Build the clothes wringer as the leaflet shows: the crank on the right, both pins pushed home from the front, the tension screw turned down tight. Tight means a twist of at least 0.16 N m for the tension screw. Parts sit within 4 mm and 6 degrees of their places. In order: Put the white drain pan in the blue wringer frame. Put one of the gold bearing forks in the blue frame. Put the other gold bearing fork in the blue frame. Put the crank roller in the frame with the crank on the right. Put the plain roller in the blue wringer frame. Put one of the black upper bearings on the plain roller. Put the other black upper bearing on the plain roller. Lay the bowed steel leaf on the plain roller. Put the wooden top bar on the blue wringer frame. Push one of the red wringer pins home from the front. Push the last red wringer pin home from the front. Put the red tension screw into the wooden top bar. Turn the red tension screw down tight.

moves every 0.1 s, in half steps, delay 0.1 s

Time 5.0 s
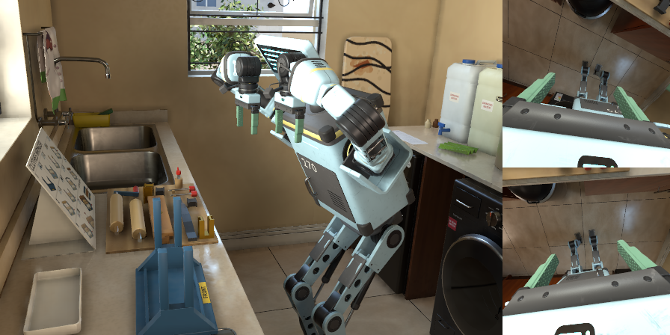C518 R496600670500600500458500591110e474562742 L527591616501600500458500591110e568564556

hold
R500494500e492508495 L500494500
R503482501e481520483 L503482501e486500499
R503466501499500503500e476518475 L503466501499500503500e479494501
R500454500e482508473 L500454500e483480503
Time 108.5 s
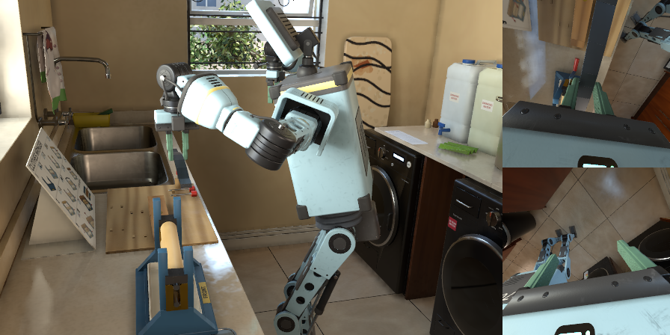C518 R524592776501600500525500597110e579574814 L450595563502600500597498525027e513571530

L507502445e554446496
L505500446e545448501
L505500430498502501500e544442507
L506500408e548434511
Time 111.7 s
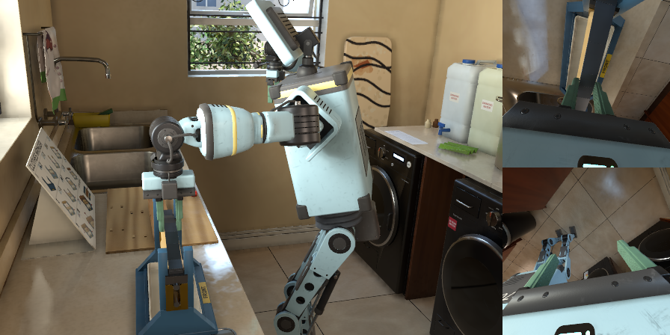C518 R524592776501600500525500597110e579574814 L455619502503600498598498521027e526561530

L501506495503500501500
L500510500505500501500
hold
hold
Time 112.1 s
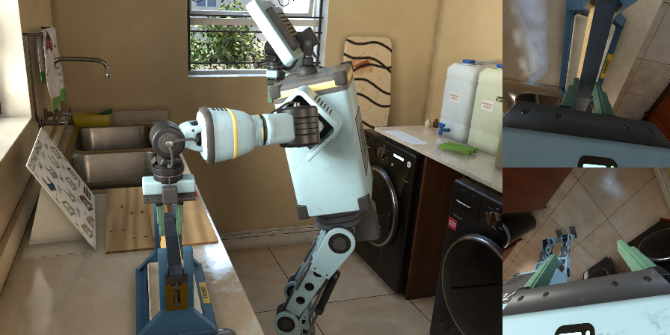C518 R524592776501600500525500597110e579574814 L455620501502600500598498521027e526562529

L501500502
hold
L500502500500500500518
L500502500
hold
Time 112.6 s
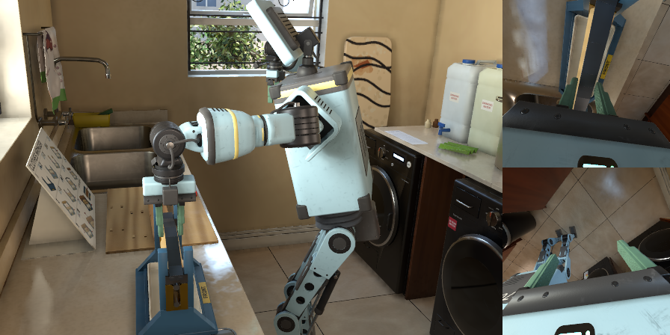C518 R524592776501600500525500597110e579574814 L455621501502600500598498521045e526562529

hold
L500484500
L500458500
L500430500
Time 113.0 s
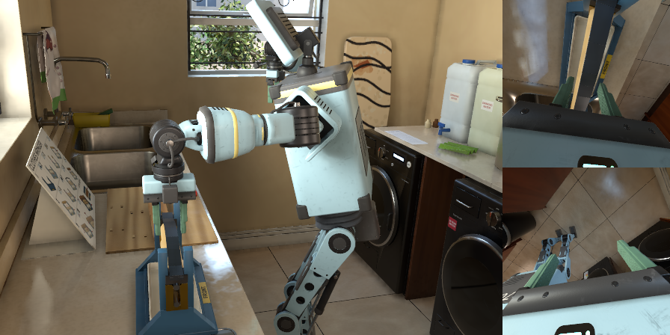C518 R524592776501600500525500597110e579574814 L455616501502600500598498522045e526561530

L499408503e492482507
L497408518500500500503
L489424544
L482458569
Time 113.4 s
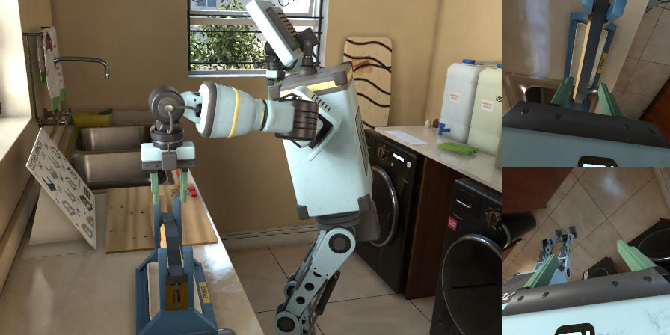C518 R524592776501600500525500597110e579574815 L454598506502600500598498522048e525557531

L478500588
L477530595502498499504
L474540594
L474542594
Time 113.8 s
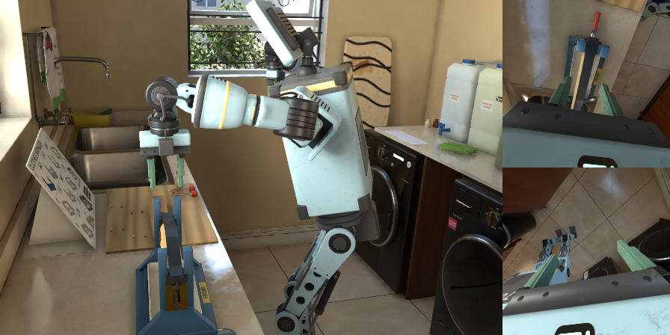C518 R524592776501600500525500597110e579574815 L449602525502600500597498523052e524558531

L477542595
L477540595501500502505
L476540593
L476542593500498500500
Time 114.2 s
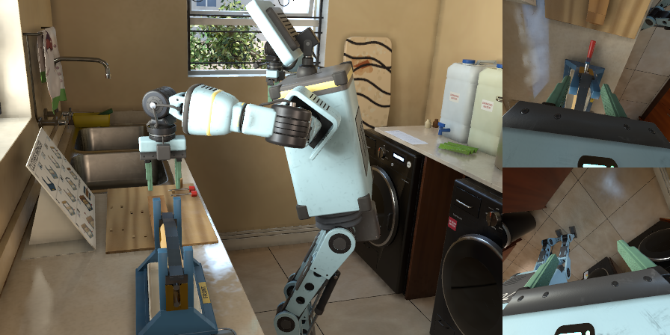C518 R524592776501600500525500597110e579574815 L444610546501600500597499523057e518564530

L477542595
L476542593500500500505e433620512
L475542591e425622526
L474540594e428588536
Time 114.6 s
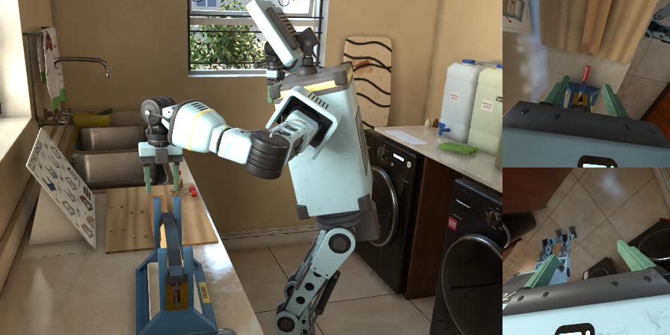C518 R524592776501600500525500597110e579574815 L438619566502600500597498523062e504586533

L475542596500498500500e438554537
L477538595500498500505e444530535
L477542595e444522538
L477542595e446522542
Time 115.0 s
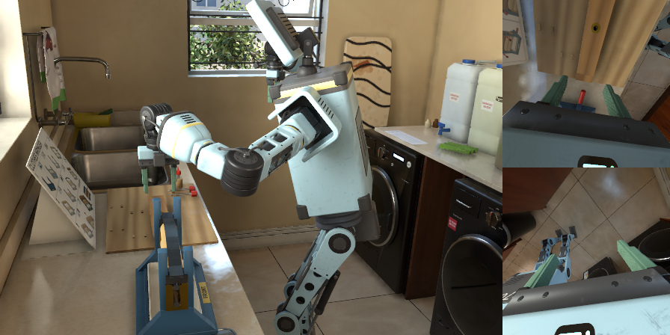C518 R524592776501600500525500597110e579574815 L433628587502600499597498524067e491595541

L476540593e448518545
L481550581501500502503e457522542
L486568559e474530531
L493574535e490530518
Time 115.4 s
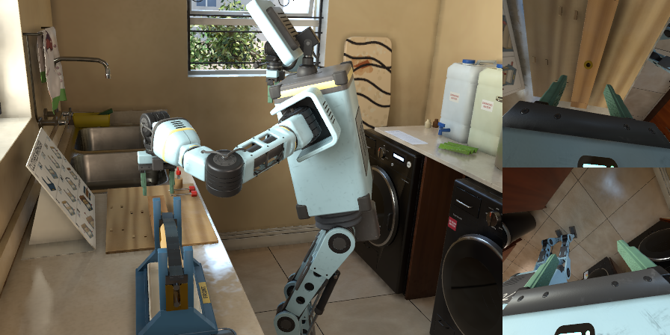C518 R524592776501600500525500597110e579574814 L429640605502600499597499524070e481600550

L495560512
L498540501
hold
L502504499
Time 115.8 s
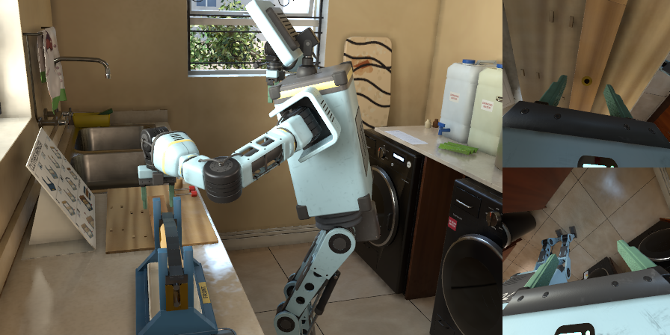C518 R524592776501600500525500597110e579574814 L429649606501600499597499524070e482603551

hold
hold
L502516499502498499500
L502534499502496499500
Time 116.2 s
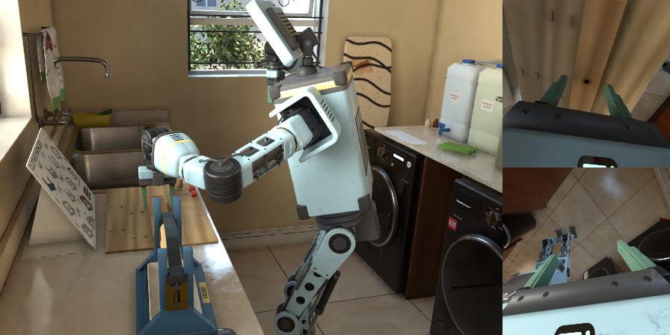C518 R524592776501600500525500597110e579574814 L429650606501600500597499524070e482604551

L502540499
L500532500
L500518500
hold
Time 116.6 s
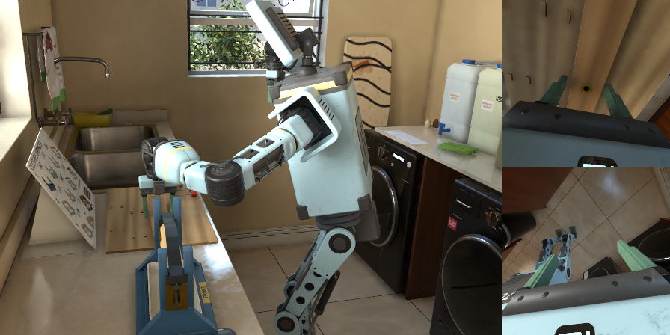C518 R524592776501600500525500597110e579574815 L429657606502600500597498526070e483606551

L500500500
L500500500500500500460
L500500500500500500460
L500500500500500500460
L500500500500500500460
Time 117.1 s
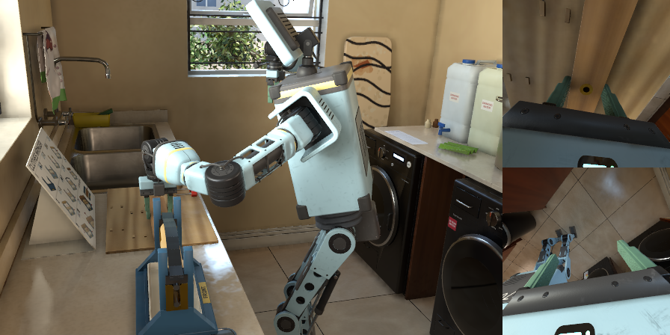C518 R524592776501600500525500597110e579574814 L429657606502600500597498525054e483606551

L500500500500500500490
L500500500500500500490
L500500500500500500490
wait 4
L500476500
L500448500
L500416500
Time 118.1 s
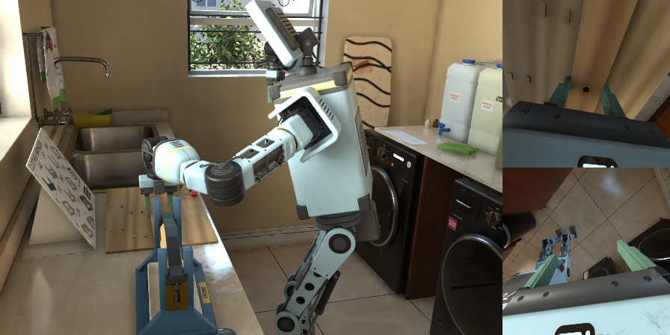C518 R524592776501600500525500597110e579574815 L429652606502600500597498525054e483604551

L500398500
L500390500e481456504
L500392500e482440501
L501394490e490430494
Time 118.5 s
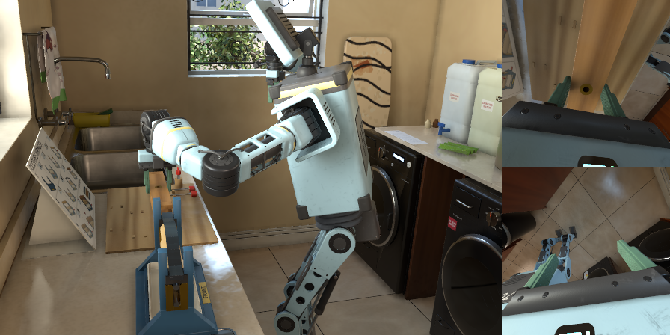C518 R524592776501600500525500597110e579574814 L429629606502600500597499525054e479595551

L504396479e498428489
L508404458e516432479
L512416437e529446471
L513440416e543468463
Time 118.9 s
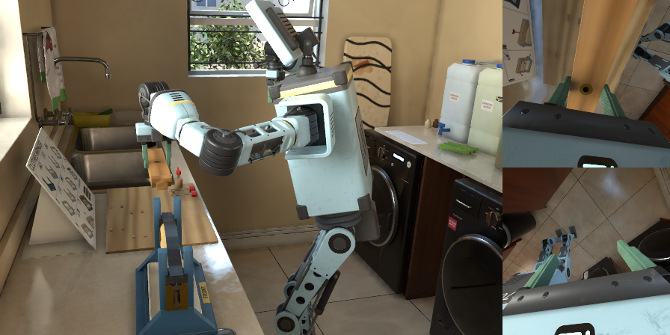C518 R524592776501600500525500597110e579574814 L430609597501600500597499525054e482581547

L515464403499502498500
L516478398
L518490397
L518498394
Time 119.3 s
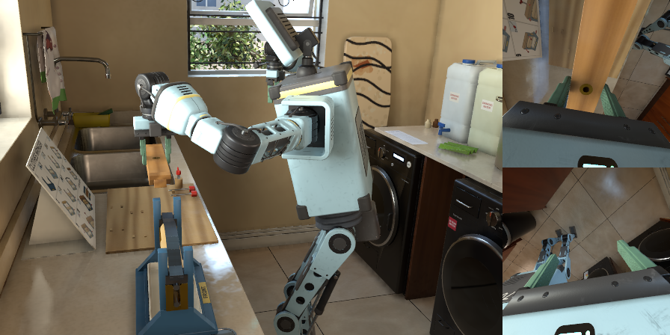C518 R524592776501600500525500597110e579574815 L434604575502600500597498524054e494579538

L518496394
L517496395500502500500
L517498395
L517498395498500501500
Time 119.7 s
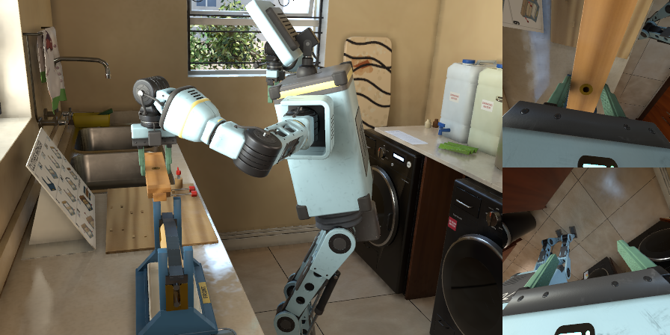C518 R524592776501600500525500597110e579574815 L437604552502600500597498523054e505579533

L518496397
L519496395
L519496395500502500500
L517496395
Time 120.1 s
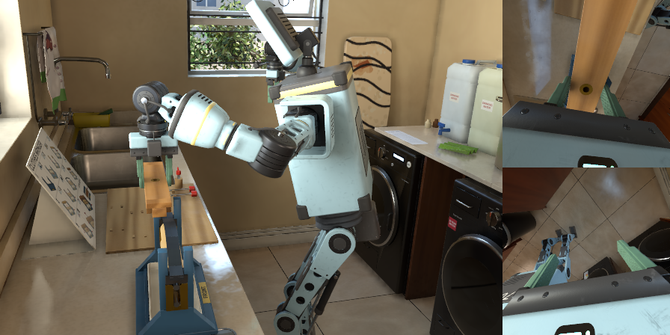C518 R524592776501600500525500597110e579574815 L441603529502600500597498523054e512578530

L517496395
L517496395
L515496396498500501500
L513498404
